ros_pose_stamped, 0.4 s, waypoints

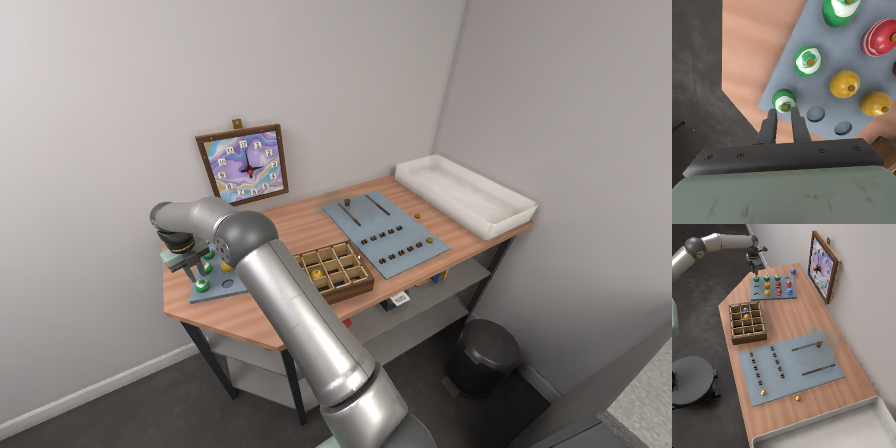R 678 233 82, 0 0 -100, 34 -94 0, 19. Camera 8 109 704, 69 -37 -62, -47 -88 0
pose: {position: {x: 0.6776, y: 0.2334, z: 0.0825}, orientation: {x: 0.985, y: 0.174, z: -0.002, w: 0.001}}
gripper: {position: 0.0194}

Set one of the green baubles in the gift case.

pose: {position: {x: 0.6806, y: 0.2328, z: 0.0639}, orientation: {x: 0.985, y: 0.174, z: -0.001, w: 0.000}}
